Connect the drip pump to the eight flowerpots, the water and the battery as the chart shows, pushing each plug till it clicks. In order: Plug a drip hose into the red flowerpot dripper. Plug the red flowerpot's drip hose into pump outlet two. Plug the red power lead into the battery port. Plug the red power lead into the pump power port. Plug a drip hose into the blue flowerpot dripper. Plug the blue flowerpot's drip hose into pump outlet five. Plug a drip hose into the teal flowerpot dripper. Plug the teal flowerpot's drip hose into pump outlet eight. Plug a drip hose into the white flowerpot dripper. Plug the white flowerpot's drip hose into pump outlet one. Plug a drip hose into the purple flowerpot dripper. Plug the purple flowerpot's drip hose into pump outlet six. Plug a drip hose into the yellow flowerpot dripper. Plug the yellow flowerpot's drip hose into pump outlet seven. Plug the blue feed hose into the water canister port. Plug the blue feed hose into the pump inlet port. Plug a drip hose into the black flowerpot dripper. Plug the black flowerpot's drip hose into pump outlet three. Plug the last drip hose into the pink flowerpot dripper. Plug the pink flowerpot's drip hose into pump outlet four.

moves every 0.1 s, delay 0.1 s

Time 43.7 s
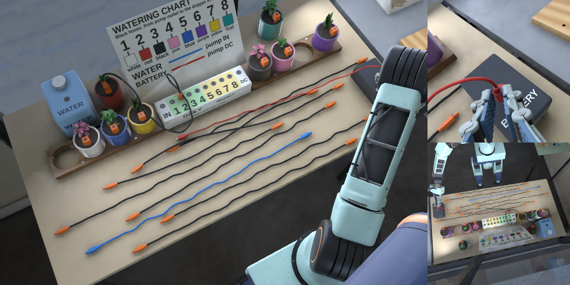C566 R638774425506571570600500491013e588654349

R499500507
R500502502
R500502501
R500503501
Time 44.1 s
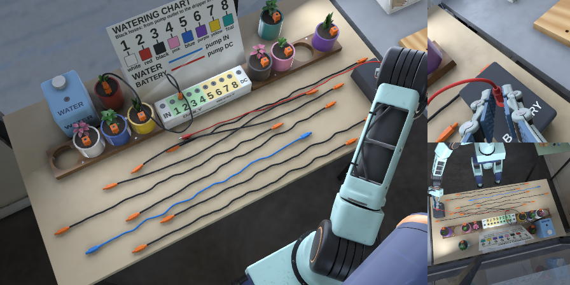C566 R638774429507570571600500491013e588656350

R500505500
R500506499
R500508499
R500511499
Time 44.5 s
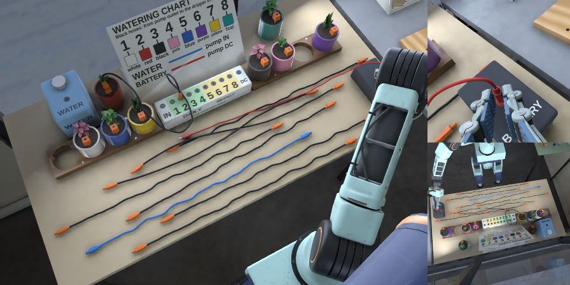C566 R638776429507570571600500491013e588657350

R500513499
R500515499
R500516498
R500513498
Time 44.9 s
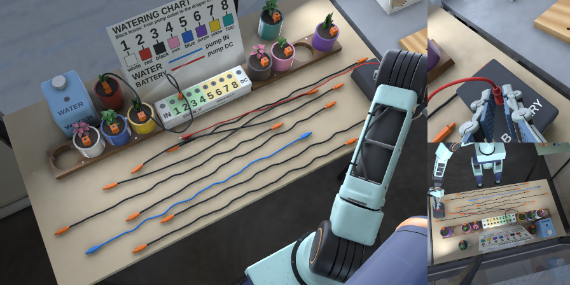C566 R638778429507569572600500491014e589659351

hold
hold
R500505499
R499499500
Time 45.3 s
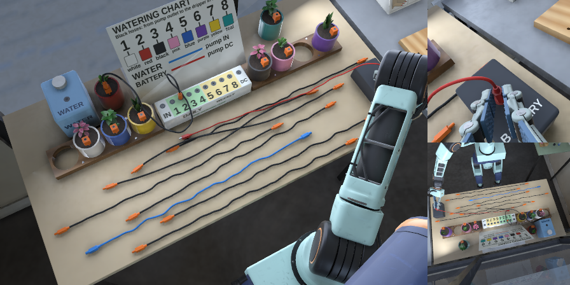C566 R638778429507568573600500491013e589659351

R499497501
hold
hold
R500498500500500500510
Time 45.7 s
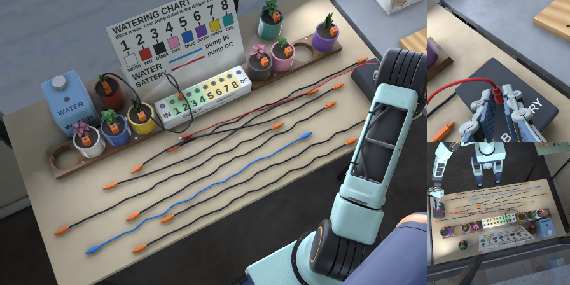C566 R638778429507571570600500491013e589658351

R500498500500500500507
hold
hold
R500493498
